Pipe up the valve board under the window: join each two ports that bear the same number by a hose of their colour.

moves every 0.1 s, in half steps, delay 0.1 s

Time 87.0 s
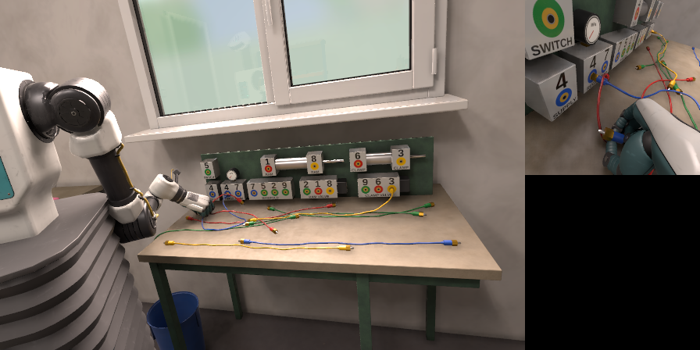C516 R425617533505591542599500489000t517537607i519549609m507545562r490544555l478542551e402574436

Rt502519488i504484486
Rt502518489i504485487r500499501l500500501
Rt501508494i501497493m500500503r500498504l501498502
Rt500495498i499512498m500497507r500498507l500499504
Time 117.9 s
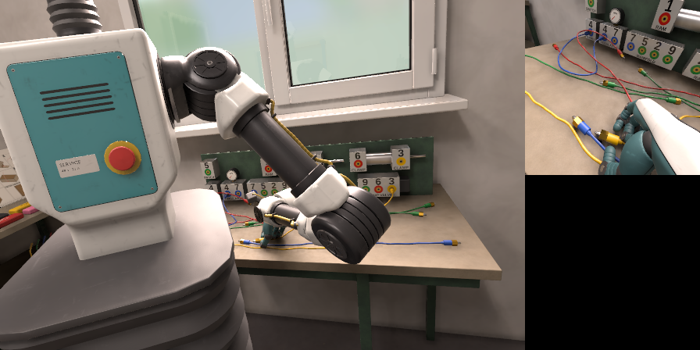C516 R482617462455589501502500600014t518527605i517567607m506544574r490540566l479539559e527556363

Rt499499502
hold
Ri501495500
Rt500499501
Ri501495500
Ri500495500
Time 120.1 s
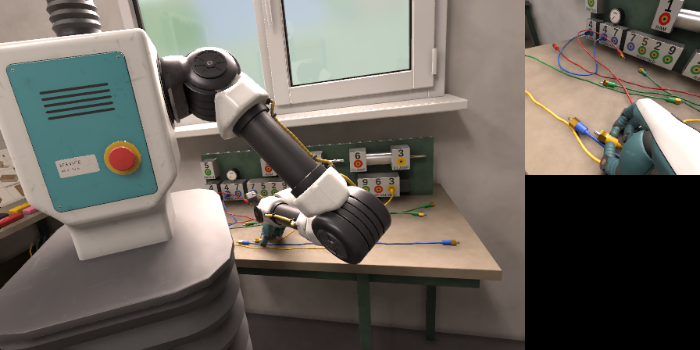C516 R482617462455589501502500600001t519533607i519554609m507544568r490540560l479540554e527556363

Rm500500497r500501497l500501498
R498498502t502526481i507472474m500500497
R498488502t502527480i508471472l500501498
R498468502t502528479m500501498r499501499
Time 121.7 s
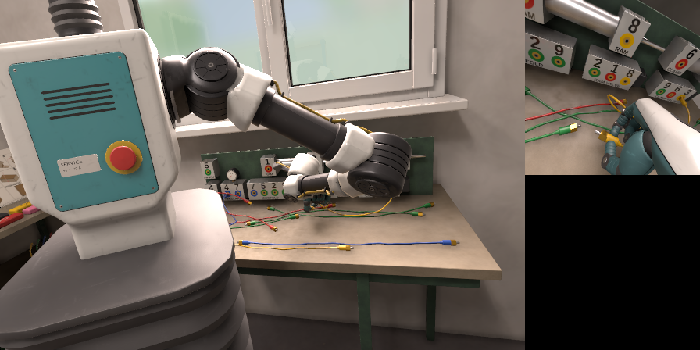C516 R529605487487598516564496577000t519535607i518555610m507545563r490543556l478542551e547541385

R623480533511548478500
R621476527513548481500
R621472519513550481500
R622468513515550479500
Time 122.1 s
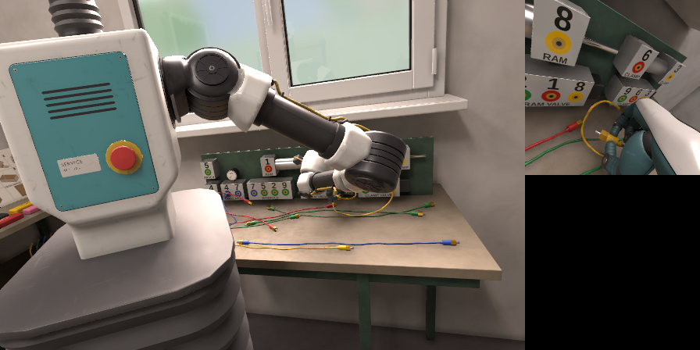C516 R554601494506597525583481552000t518535607i518555610m507545563r490543556l478542551e547541391

R622464505515550479500
R620460497517550479500
R618456491517552479500
R615454481519552477500
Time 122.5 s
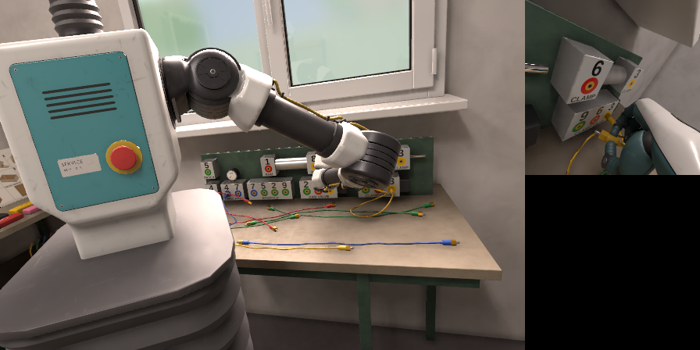C516 R576595495526592529592467523000t518535607i518555610m507545563r490543556l478542551e546541396

R611450475519554477500
R597452470519548479500
R573460473515538483500
R543474478509524488500
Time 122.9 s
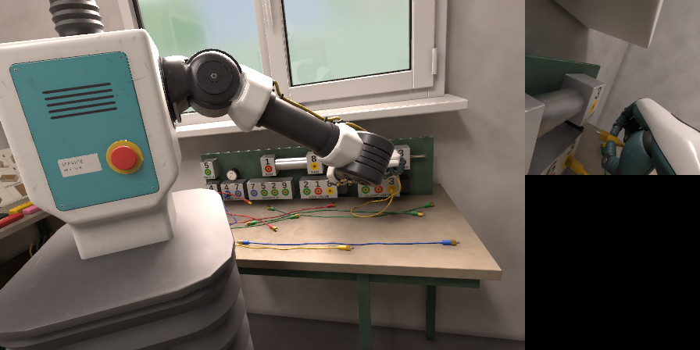C516 R600585490550582527587453484000t518535607i518555610m507545563r490543556l478542551e545542402

R519486489
hold
R498496500500500498500
hold
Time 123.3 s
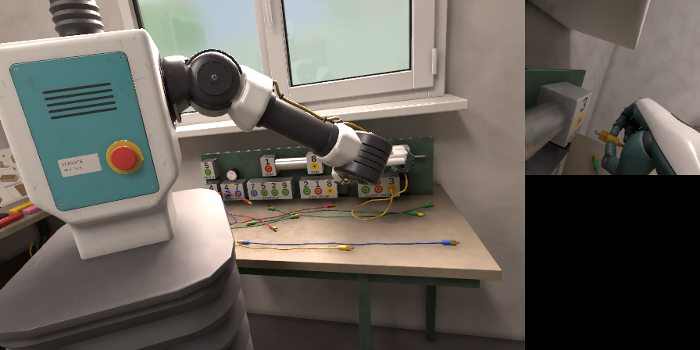C516 R605583488555580525583450476000t518535607i518555610m507545563r490543556l478542551e545542404

hold
R502492508494500502500
R503486518488500503500
R505482526486500503500
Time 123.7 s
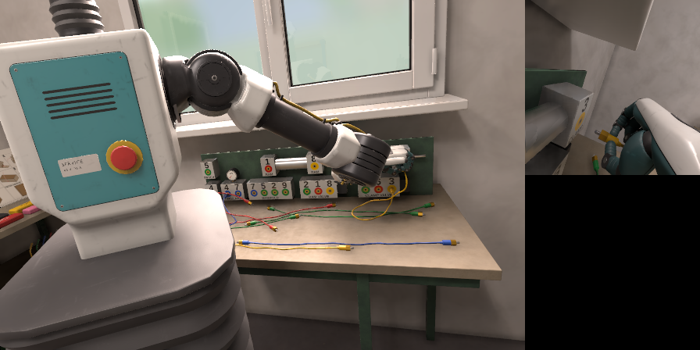C516 R605583489555580524583450476000t518535607i518555610m507545563r490543556l478542551e544542404

R505484526486500503500
R503488522
R501494516496500500500
R501496512
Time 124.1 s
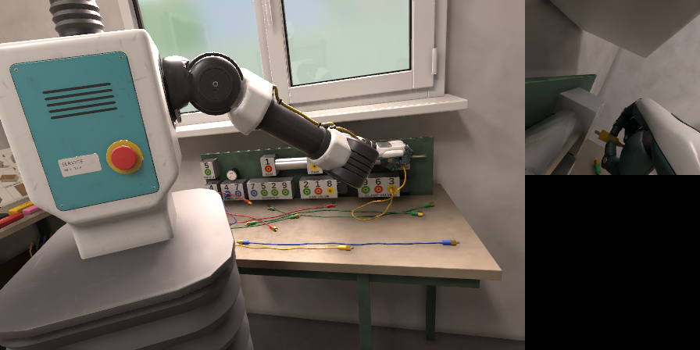C516 R606580494553583517585450481000t518535607i518555610m507545563r490543556l478542551e540545412

R501496512
R500496508
R498496504
hold
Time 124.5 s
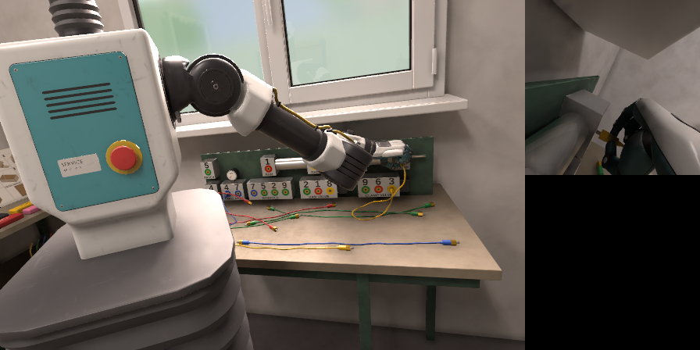C516 R607580496553583516584450481000t518535607i518556610m507545563r490543556l478542551e538546415

hold
R498496504502502500500
R498494510504508498500
R495494516506512498500
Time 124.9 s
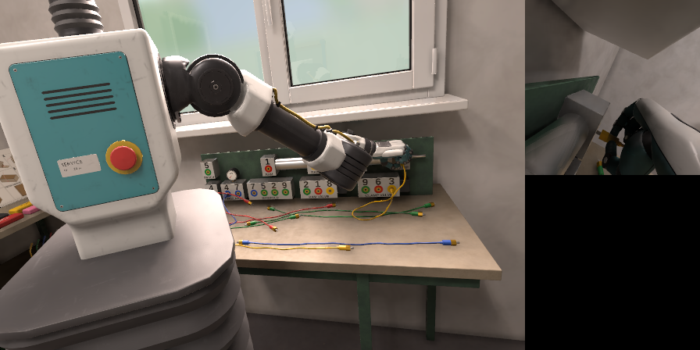C516 R607580496553583516584450480000t518535607i518556610m507545563r490543556l478542551e537546415

R495494520508514496500
R497494520508512496500
R497494520508510498500
R499494520508508498500
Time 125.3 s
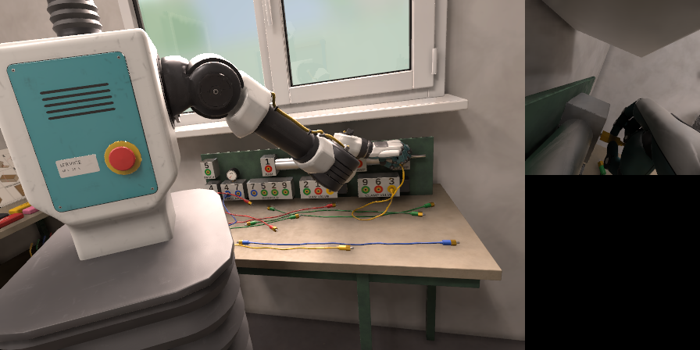C516 R607580497556581515581450470000t515536606i518557610m507545563r490543556l478542551e532549421

R499494522506508498500
R499494524506506498500
R497492522504504498500
R497490522504502498500
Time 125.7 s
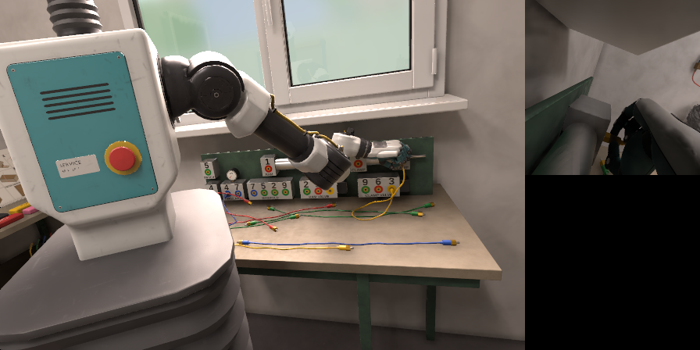C516 R607580498557581514579450464000t514536606i518557610m507545563r490543556l478542551e529549426

R497490524
hold
hold
hold
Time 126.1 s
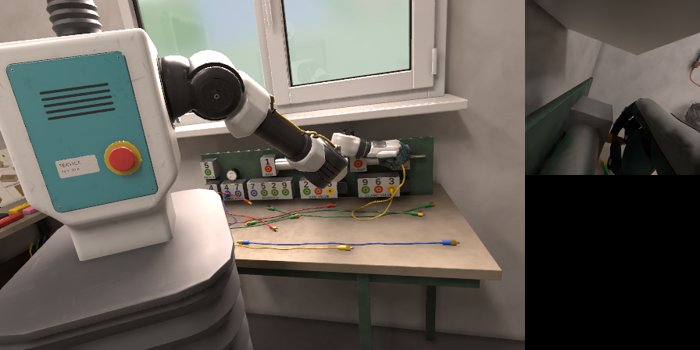C516 R607580499558580514578450462000t511537605i518558610m507545563r490543556l478542551e527549429

R497490514498492500500t510523482i509467471
R498490510494484502500
R498490506492480502500
R498492502492480504500
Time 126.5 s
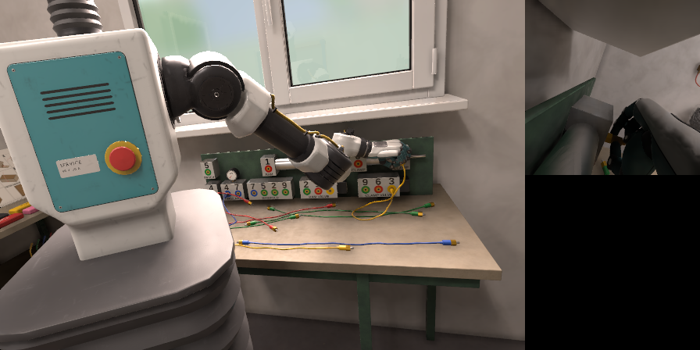C516 R607580499557581515580450468000t512537605i518558610m507545563r490543556l478542551e529549426

R498492500492480504500
R498492498492482502500
R496492498496488502500
R496492500498494500500
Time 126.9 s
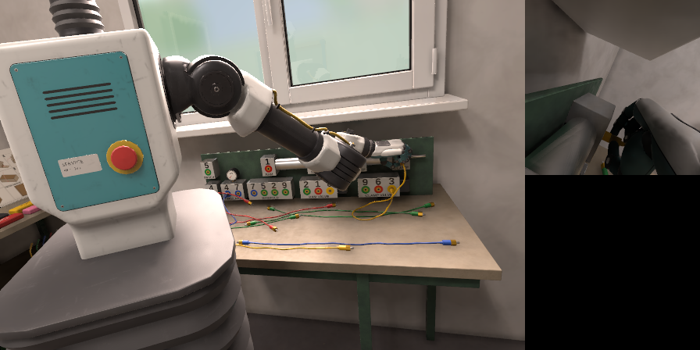C516 R607580499553583517584450480000t515536606i518557610m507545563r490543556l478542551e535547419

hold
hold
R496492498
R496492496500500500500
R496492494
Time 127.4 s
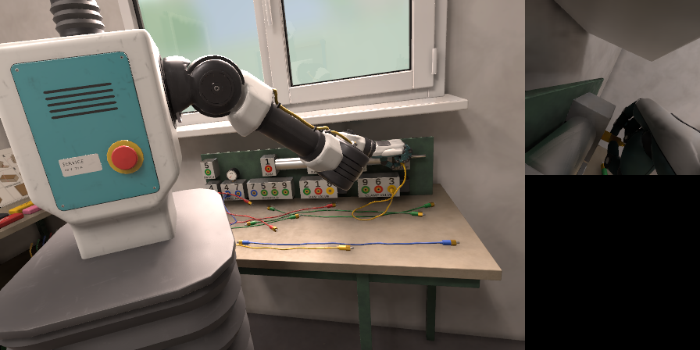C516 R607580498553583517584450482000t515536606i518557610m507545563r490543556l478542551e536547417

hold
R496492496500500500500t505524481
hold
hold
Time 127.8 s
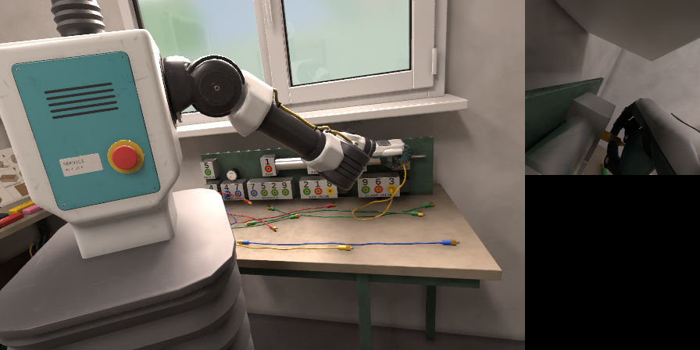C516 R607580498553583517585450482000t516536606i518557610m507545563r490543556l478542551e537547417

R498494496
hold
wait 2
Rt502516491i505477485
Rt500503498i501495498
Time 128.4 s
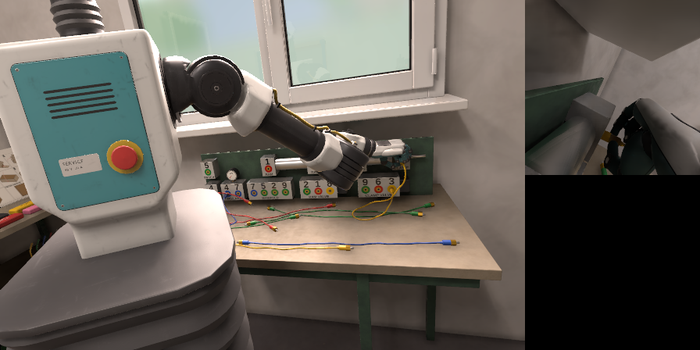C516 R607580498553583517585450482000t516536606i518557610m507545563r490543556l478542551e536547417

Rt500498500i500502500
Rt500497499i499504499
Rt501493500i499509499m500500502r500499501l500499501
Rt501488501i499512498m500499506r500499502
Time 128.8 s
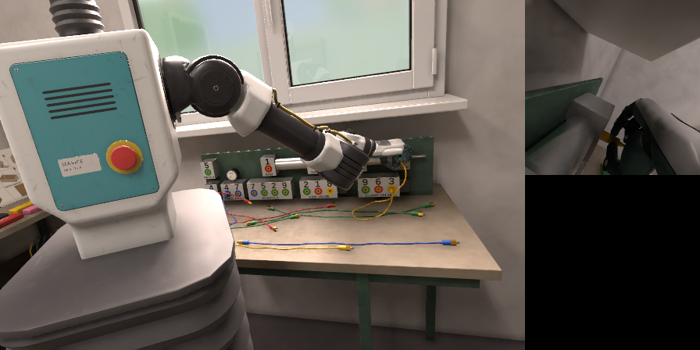C516 R607580498553583517585450481005t516533606i518560610m507545563r490543556l478542551e536547417

R498496498t501494500i499508498m500498507r500498506l501498505
Ri500502499m500499507r500499504l501499504
R496492496t501502500m500500506l501498504
R496484492504502502500r500498503l501499503
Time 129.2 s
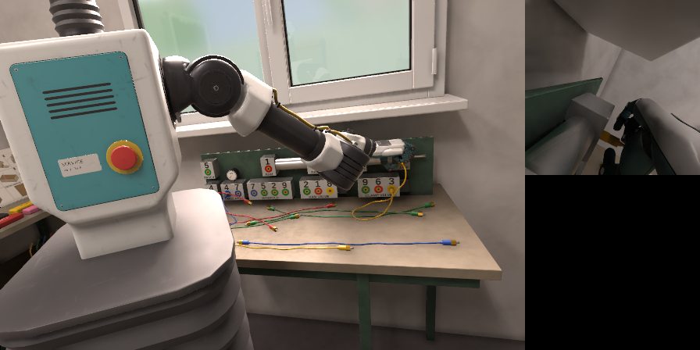C516 R607580498553583517585450481016t517525606i517569608m507543571r490541561l479540555e537547417

R491474488i500499500r500498503
R481464483r500499503l500500502
R467464475494498498500
R459470468478492489500r500501501l500500501
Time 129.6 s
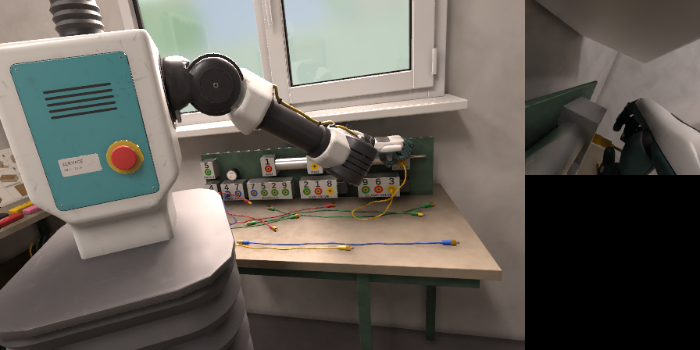C516 R605576496552583518585451480014t517526607i517568608m507544574r490539564l479539558e540544413

R459484474473488485500r500501501l500500501
R472502501483488487500r500501501
R485512521494492494500
R495512522
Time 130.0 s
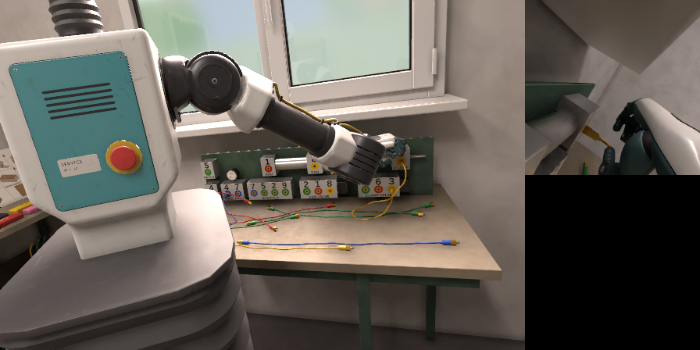C516 R599573492558581511582443492014t517526607i517568608m507544574r490540565l479539559e543543408

R498502510
hold
hold
hold
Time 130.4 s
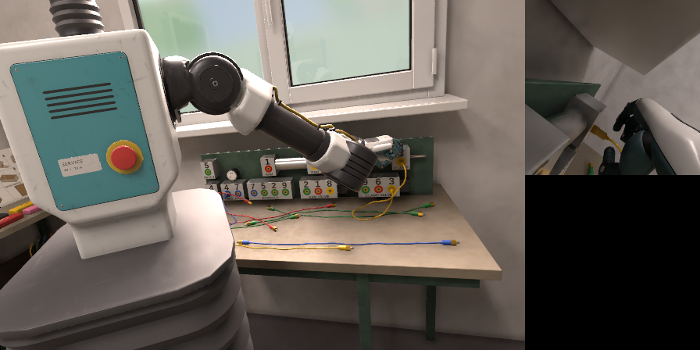C516 R599575495558581511581442494014t517526607i517568608m507544574r490540566l479539559e539546411

hold
R498496498
R498494498
hold
hold
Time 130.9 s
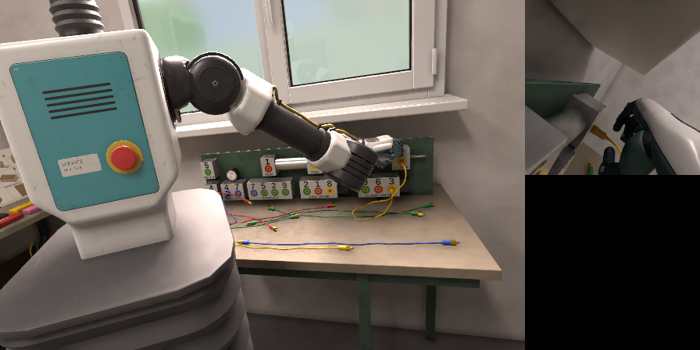C516 R599575495558581511581442494014t517526607i517568608m507544574r490540566l479539559e540546410

hold
R498496498 B499502498
B494510491
B486521479
R492490492 B479532468
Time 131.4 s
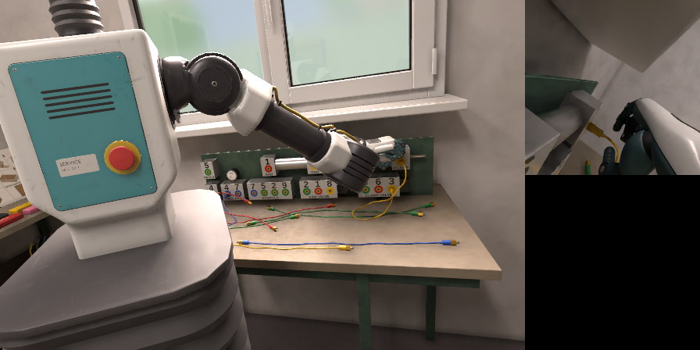C516 R599576491558581510581443492014t517526607i517568608m507544574r490540566l479539559e539546408

B475540460
B474542459
B476538462
B482529471
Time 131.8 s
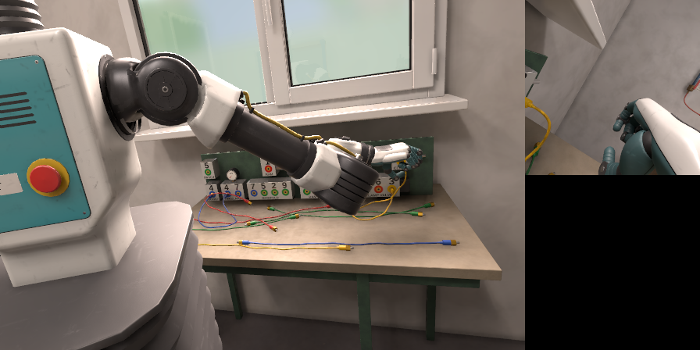C516 R596574456559580504580442483014t517526607i517568608m507544574r490540566l479539559e530545383

B490517483
hold
hold
hold
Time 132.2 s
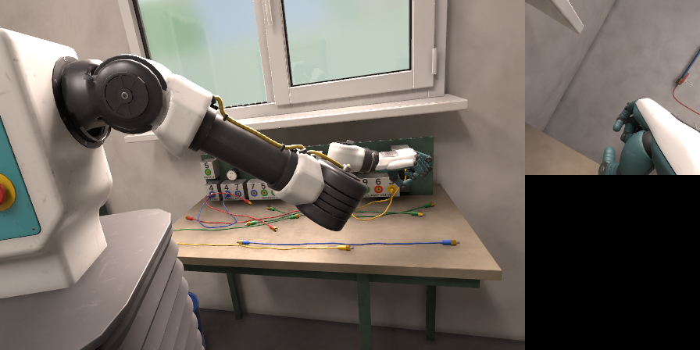C516 R595575444559581502579442480014t517526607i517568608m507544574r490540566l479539559e522546372

hold
hold
hold
hold
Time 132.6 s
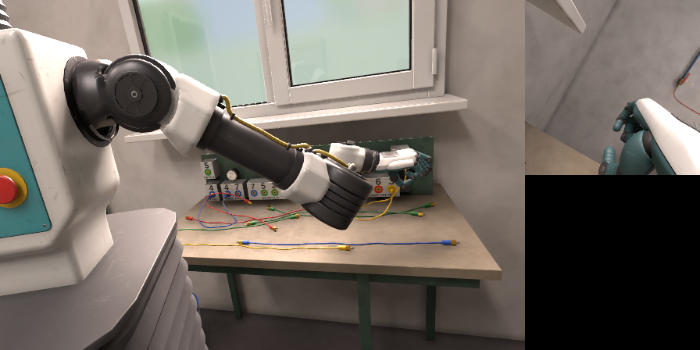C516 R595575445559581501579442480014t517526607i517568608m507544574r490540566l479539559e523546372

hold
hold
hold
hold
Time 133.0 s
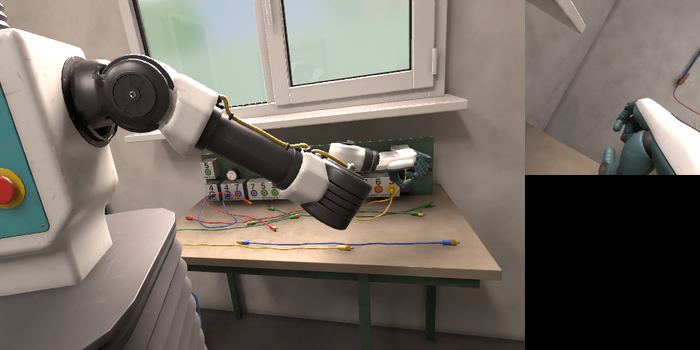C516 R595575445559581501579442480014t517526607i517568608m507544574r490540566l479539559e523546372

R485512519510500508500
R474532541521500519500
R459550566531500527500
R450558582535500534500
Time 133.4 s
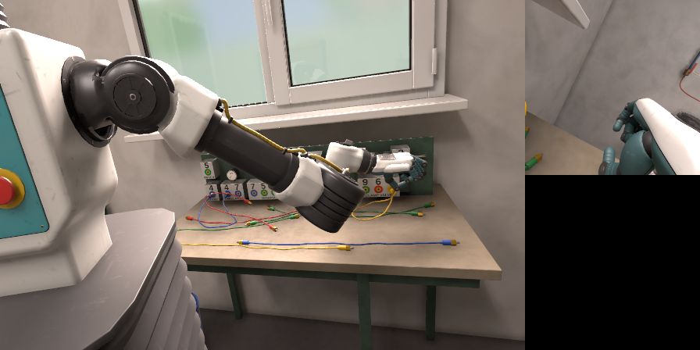C516 R592580450553585508583451475014t517526607i517568608m507544574r490540566l479539559e521548375

R440564589534498538500
R438566587530496537500
R437574577522494537500
R439578569516492537500
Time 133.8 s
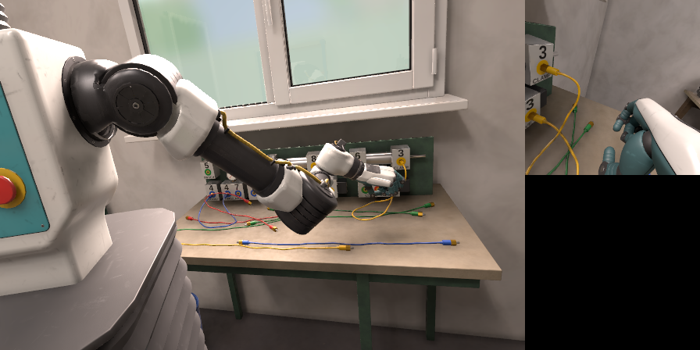C516 R582591466534591526592475468014t517526607i517568608m507544574r490540566l479539559e511554386

R446568554511492530500
R458550538509494522500
R475524517
R490506504502498504500
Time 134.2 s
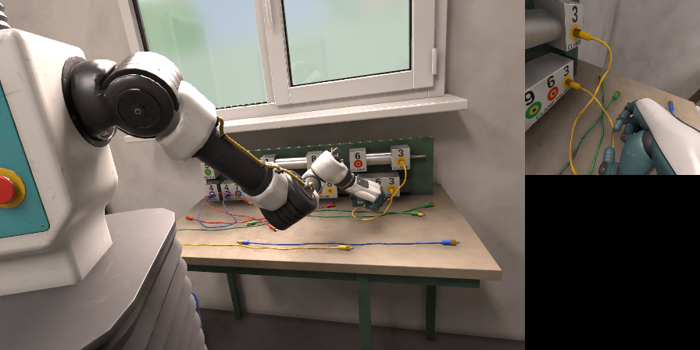C516 R570606479512593536596499472014t517526607i517568608m507544574r490540566l479539559e503556396

hold
hold
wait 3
R500494496
hold
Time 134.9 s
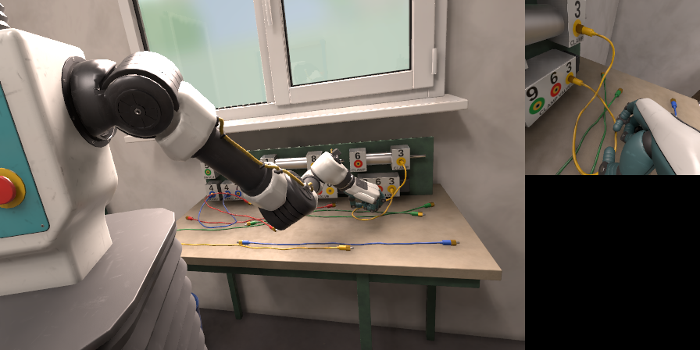C516 R570607479511593536596500472014t517526607i517568608m507544574r490540566l479539559e503556396

hold
hold
R496502498t500505500i501495500
R496510498
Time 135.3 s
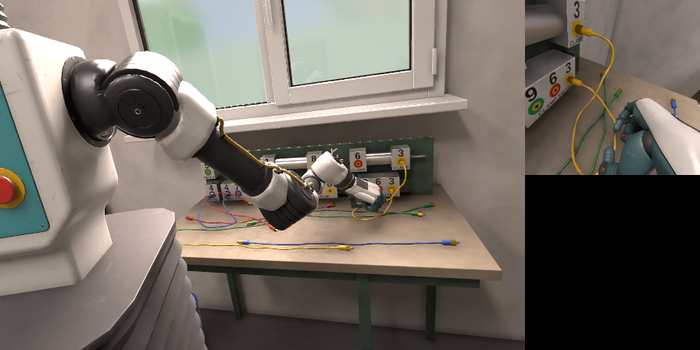C516 R570607479511593536596500472014t517526607i517567608m507544574r490540566l479539559e503556396

R494518500i501495500
R496522502i500495500
R494524500500502500500t500501500i500495500
R496526500t500502500i500495500
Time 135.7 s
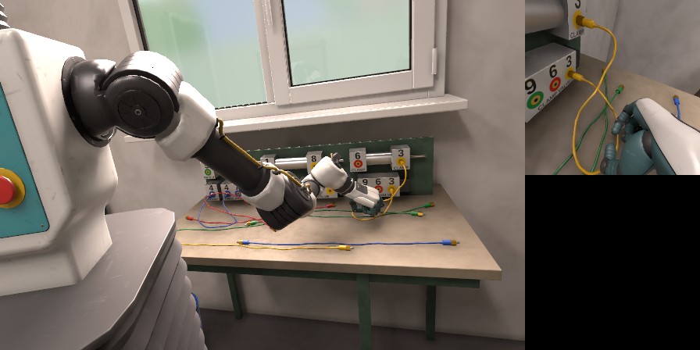C516 R570611479511593536596500472006t517531607i518560608m507544574r490540566l479539559e501557397

R496524500t500503500i501495500
R496522498t500504500i501495500
R503516482500502500500t500504500i501495500
R512506464500504500500i500495499
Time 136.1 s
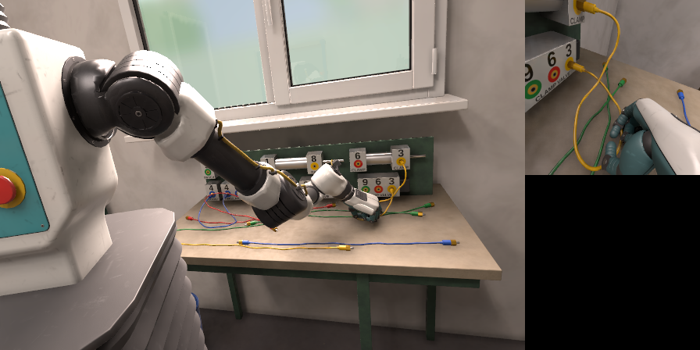C516 R569616479511593536596500472000t517534607i519555608m507544574r490540566l479539559e499557400

R518498451500506500500t500503500i500495499
R518498447500506500500t500503500i501495499
R520498447500508500500t500504500
R522498449500508500500t500505499
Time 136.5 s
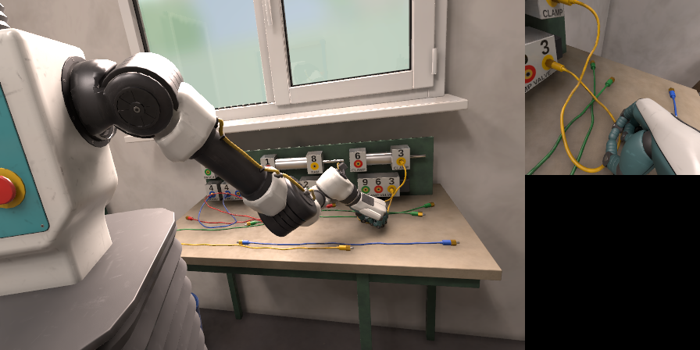C516 R572617472512593535595500469000t518538607i519550608m507544574r490540566l479539559e503558393

R526498451500508500500t500505499
R530498455500506500500t500506499
R536498458500506500500
R538498462500506502500t500506499
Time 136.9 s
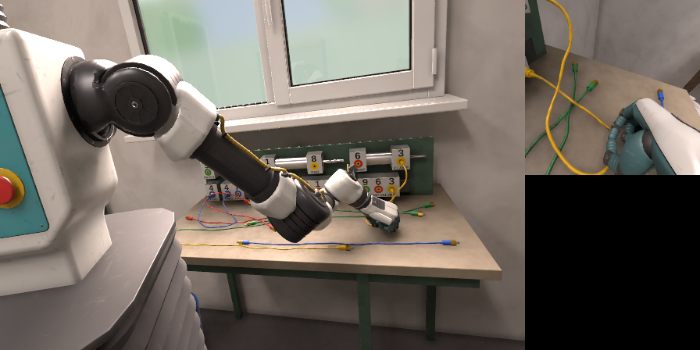C516 R578617463514593535593499464000t518539608i520550609m507544574r490540566l479539559e507558385

R540500462500508500500t500506499i500497498
R540500462500508500500t500507498
R540500460500508500500t501507495i501494495
R540500458498508500500t503518487i503484487m500500498r500500498l500501498
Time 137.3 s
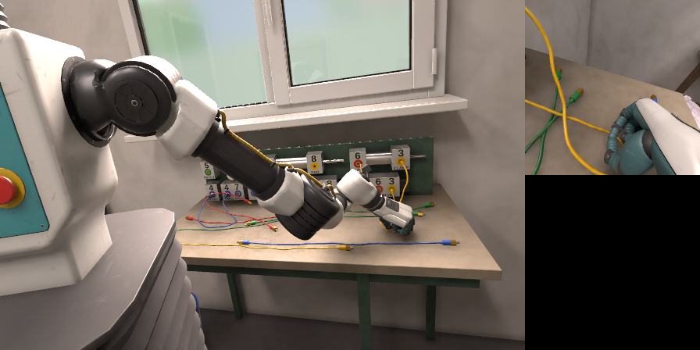C516 R586617456515592535591500460000t517541608i520551609m507544574r490540566l479539559e511555383

R540500462498508500500t505526478i505477478m500500497r500500497l501500497
R533496469500506500500t506528475i505475475m500500497r500500497l501501497
R517482485m500500497r500500497l501501497
R502466496t507527476m500500497r500500497
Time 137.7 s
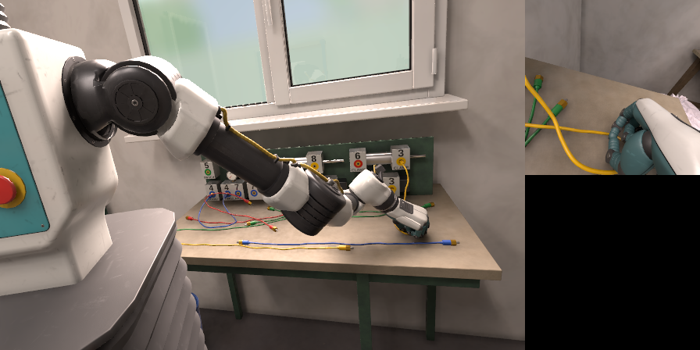C516 R593617451517593534590500456000t516543607i520551608m507544571r490540563l479539557e514553382

R494446508m500500497r500500497l500500498
R494438508m500500497r500500497l500500498
R494446504m500500497l500500498
R496458502t503510493i502490493m500500497r500501498l500501498
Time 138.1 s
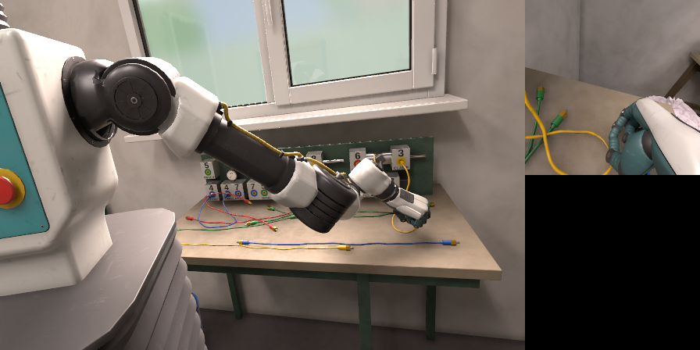C516 R593608451517593534590500456000t516543607i519551608m507544567r490540559l479540553e518550378

R496476500m500501499r499502499l500501500
R498488500m500500501r499501501l500500501
Rt504513491i503489491m500501498r500501498l500501499
Rt504512492i503490492l500501498
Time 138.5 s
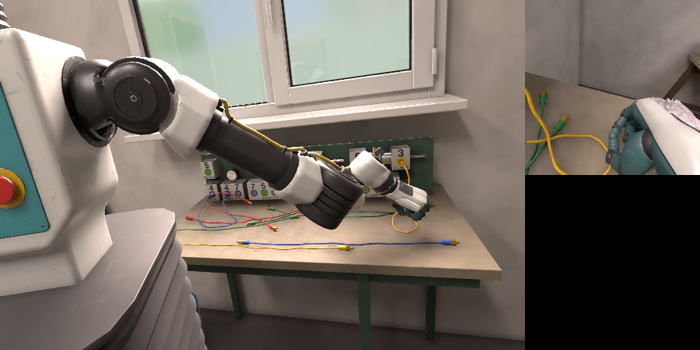C516 R593604451517593534590500456000t516542606i519551608m507544566r490542558l478541553e521547376

Rt504510493i503491493m500500497
Rt503508494i502493494m500501497r500501498l500501498
Rt503505495i502496496r500501498
R496496500t502501498i501500499m500501497r499501498l500501498
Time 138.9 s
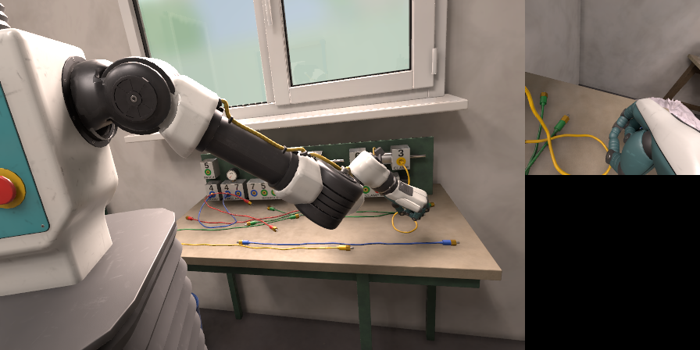C516 R593604451517593534590500456000t516542606i519551607m507545561r490543555l478542550e520548377

Rt502499499i501501500m500500501r499501500l501500500
Rm500499504r500500502l501499502
Rt500500499m500499505r500499504l501498504
Rm500499505r500499504
